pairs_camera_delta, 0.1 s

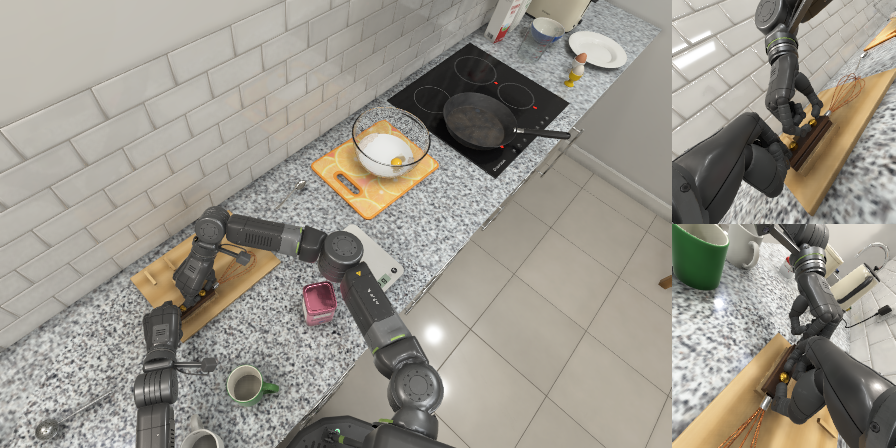R -346 181 1022, -10 51 85, -54 69 -48, 10, tips 17 29 106, 17 65 108, 6 43 74, -10 40 66, -21 39 60. L -395 225 981, -19 0 98, 13 99 2, 0, tips 21 -44 80, 17 -47 124, 6 -44 75, -10 -40 66, -22 -38 60. Base. Camera 1046, 10 -51 -85

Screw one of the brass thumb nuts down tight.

R: position x=-1 y=+0 z=+1 rotation rx=-0.1 ry=+0.3 rz=+0.4 grip=-1 thumb thumb_x=+0 thumb_y=+1 thumb_z=+0 index index_x=+0 index_y=-2 index_z=+0 ring ring_x=+0 ring_y=+0 ring_z=+0 little little_x=+0 little_y=+0 little_z=+0 | L: position x=-1 y=+9 z=+13 rotation rx=-1.4 ry=+0.1 rz=-0.1 thumb thumb_x=+0 thumb_y=+0 thumb_z=+0 index index_x=+1 index_y=+6 index_z=-2 middle middle_x=+0 middle_y=+0 middle_z=+0 ring ring_x=+0 ring_y=+0 ring_z=+1 little little_x=+0 little_y=+0 little_z=+0
